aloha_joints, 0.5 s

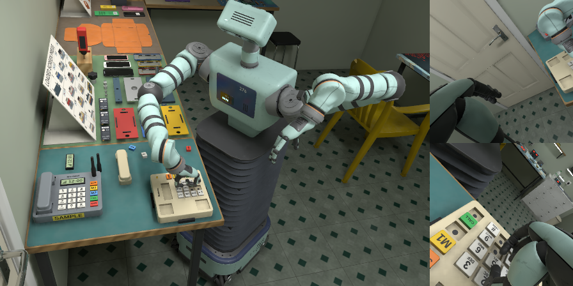R joints 93 14 -72 57 -95 101 63, 466 94 41, 5 -4 -100, -81 58 -6, 10, tips 15 22 90, 15 55 92, 6 36 60. L joints 62 134 -31 123 144 -68 32, 378 361 313, 0 0 -100, -98 19 0, 81, tips 13 10 103, 18 -89 104, 3 -90 105. Torso joints 208. Base. Camera 1148 662 933, -65 -45 -61, -64 76 11
[1.079, 2.338, -0.541, 2.144, 2.511, -1.194, 0.552, 1.00, 0.013, 0.010, 0.103, 0.018, -0.089, 0.104, 0.003, -0.090, 0.105, 1.625, 0.236, -1.260, 0.991, -1.661, 1.761, 1.096, 0.13, 0.015, 0.022, 0.090, 0.015, 0.055, 0.092, 0.006, 0.036, 0.060, 0.208, 0.000, 0.000, 0.000]

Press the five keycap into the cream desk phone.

[1.080, 2.338, -0.541, 2.144, 2.511, -1.194, 0.552, 1.00, 0.013, 0.010, 0.103, 0.018, -0.089, 0.104, 0.003, -0.090, 0.105, 1.607, 0.237, -1.244, 0.954, -1.622, 1.789, 1.024, 0.02, 0.015, 0.028, 0.090, 0.015, 0.048, 0.092, 0.006, 0.036, 0.062, 0.208, 0.000, 0.000, 0.000]
